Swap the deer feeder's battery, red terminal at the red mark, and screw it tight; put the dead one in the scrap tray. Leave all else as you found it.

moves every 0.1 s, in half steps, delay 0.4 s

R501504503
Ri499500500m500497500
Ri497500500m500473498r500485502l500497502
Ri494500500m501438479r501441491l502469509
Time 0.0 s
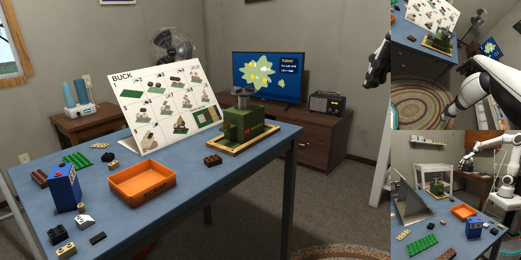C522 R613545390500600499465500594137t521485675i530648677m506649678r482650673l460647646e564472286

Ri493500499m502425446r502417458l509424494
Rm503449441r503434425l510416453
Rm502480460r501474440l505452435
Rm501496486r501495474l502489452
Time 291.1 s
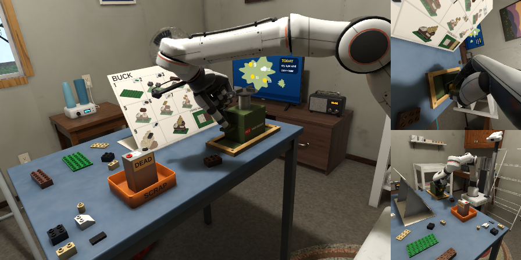C522 R517578448549587492518499598010t521544676i522587678m510564589r486561579l469559572e581521381

R503502493500456500500i500501500r501500500l499500500
R504502491499438502500t499498500
R504502489501428503500t499498500i500501499
R507500488500420504500t500496500i500502499r499500500l501500500
R509500488500418504500t500498500i500503500
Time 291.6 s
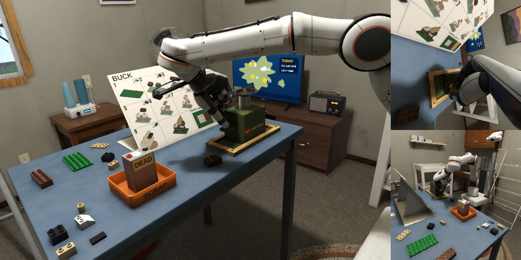C522 R517578448550586496509500600012t521544676i522588679m510564589r486561579l469559572e584519379

R511500489500416504500i500503500m500499502r499499501l501499501
R512500492500418506500m500497505r500499502l500500504
R510498495500434506500m500496507r500497509l501499505
R510498497498450506500m499499509r500498506l502496506
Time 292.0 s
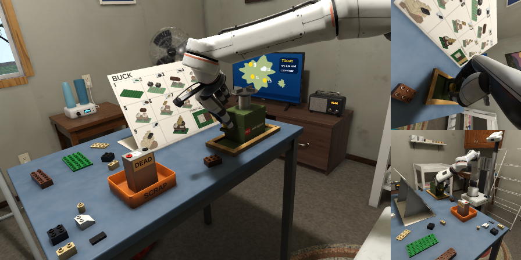C522 R518579447547586520459501591016t521541676i522590678m510564589r486561579l468559572e602509371

R508500497499454504500l501498507
R507500498499454504500m499500505r500500503l500500504
R509500499499456504500m500500503l500501504
R508500501499460502500m500500503r500500503l501500502
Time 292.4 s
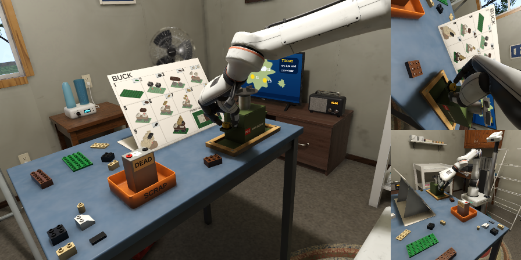C522 R518579447529586542416501555016t521540676i522594678m510561594r486559584l468558576e623504364

R508500501499462502500m500501503r500500503
R506500502499464502500m500501503r500500503l501499501
R506500502499468502500
R504500501499478502500r500499502
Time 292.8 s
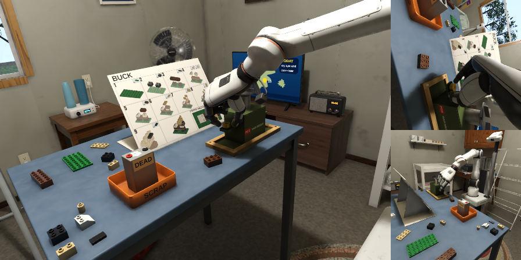C522 R519579446513586549403501524016t521540676i522594678m509560601r486558589l469556582e632504360

hold
hold
hold
hold
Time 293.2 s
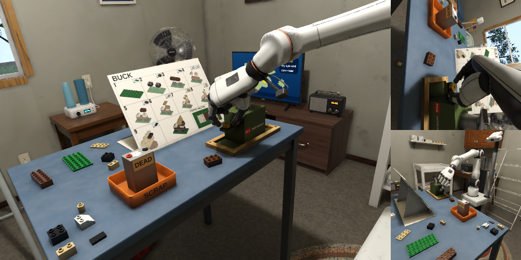C522 R519579446499586551400501497017t521540676i522594678m509561605r486558593l470555584e634504358

R502502501499502502500t500502500i499498500
R502502501500504500500t501504500i500495500
R500502500500504500500i500495500
R500502500500506500500t500504500i500494500
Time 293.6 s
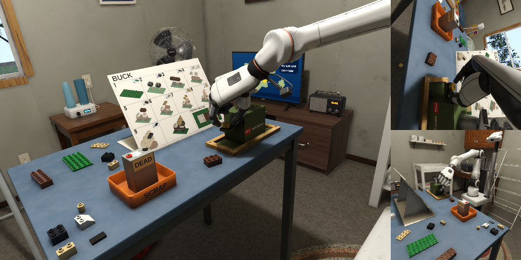C522 R519578447497586550400500493017t521540676i522594678m509561605r486557594l470555585e634504358

R500502500500508500500t500503500i500500499
R500502500500510500500t500506498i501492497m500500499r500500499l500500499
R500502500500518500500t501514496i502483495m500500496r500500496l501500496
R498502499500528500500t502520493i503477493m500499495r500500496
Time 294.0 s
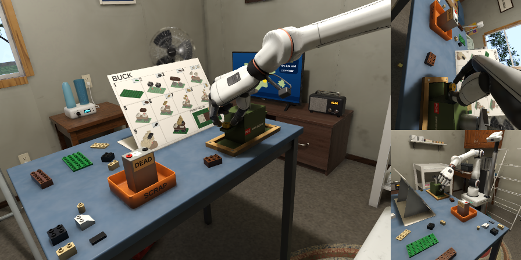C522 R519578447498587550400500495012t521543676i522591678m509561605r486557594l470555585e634504358

R496502499500536500500m500500495r500500496l501501496
R496502499500540500500t504520494m500500495r500500496l501501496
R496502499500542500500m500500496r500500496
R498502499501544498500m500500496r500501496l500501497
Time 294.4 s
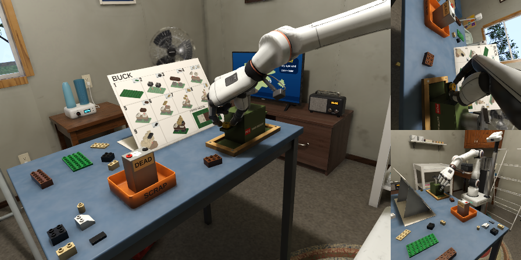C522 R519579447504587550400500507009t521545676i522589678m509562602r486557591l470555582e633504358

R497502501501546498500m500500496r500501496l500501497
R497502501503546499500m500500496r499501496l500501497
R497502501503546499500m500500496r499501497l500501497
R497502501501548498500
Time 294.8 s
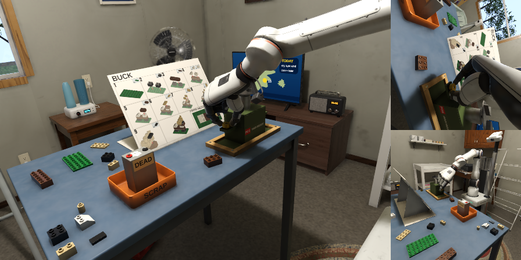C522 R518579447518587546407500536008t520545676i522587677m509562597r486557586l470556577e630504361

R497502503501548498500t505520494m500501497r500502498l500501498
R499502504501546498500
R499502504499546497500
R499502502499546497500m499501500r499502499
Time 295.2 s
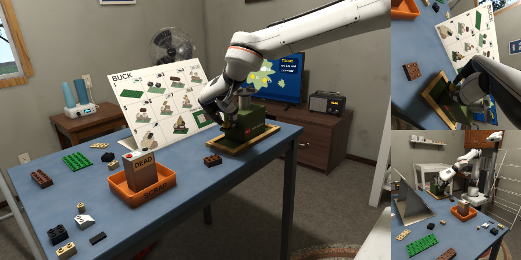C522 R518579447532587538425499566008t520545676i522587677m510562591r486558581l469558573e621504365

R499502504499548497500
R500502504501548498500
R501502503501546498500
R501502503499548497500
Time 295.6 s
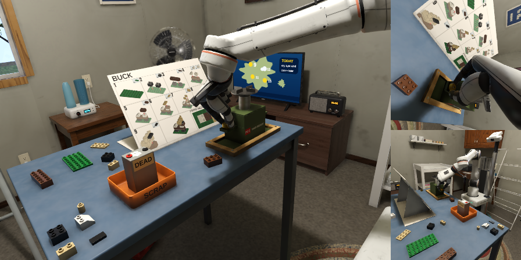C522 R518578447543587524451500587009t520545676i522587677m510563589r486560580l469559572e609507369

R502502505499548497500
R502502505499548497500
R503502503499542497500
R504502501498524499500t506521494i503481494
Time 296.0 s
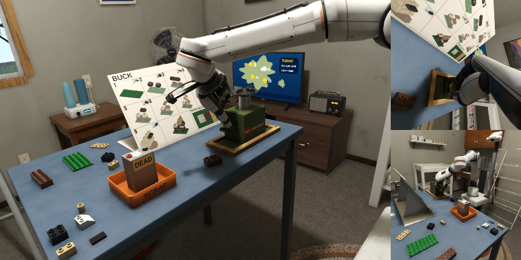C522 R517578447548587511480499598009t520545676i522587677m509564589r485561579l469559572e595512374

R504502500496508499500
hold
hold
R503504497501498498500t505514496i502487496
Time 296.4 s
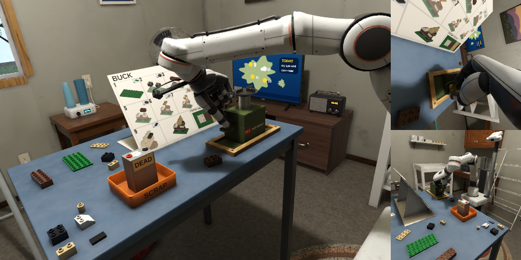C522 R517578448549587494514499599008t519546676i522587677m509564589r485561579l469559572e583519380

R504504495500492500500t501504499i500496499
R504502495500476500500t500499500i500501500
R505502493500456500500t500499500i500501500
R505502491500438500500t500498500i500501500
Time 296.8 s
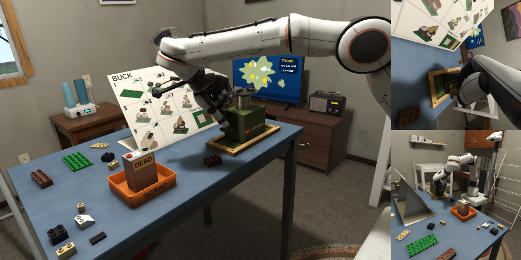C522 R517578448549587491517500599008t519546676i522587677m509564589r485561579l469559572e581520381

R506502490501428503500t500498500i500501500
R507500488500420504500t500498500i500501500
R507500488500416504500
R508500490500416504500i500501499
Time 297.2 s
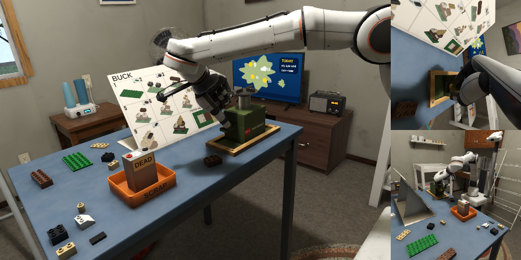C522 R518579447551586503494500600012t520544676i522590678m509564589r485561579l469559572e587516377

R510500491500420504500t500499500m500500503r501499502l500499502
R511500494500436506500t501499500i499501500m500497506r501498506l500498505
R510500497498448506500i499501501m501496507r501498504l501497505
R507500498499452504500m500497506r500496505l501498507
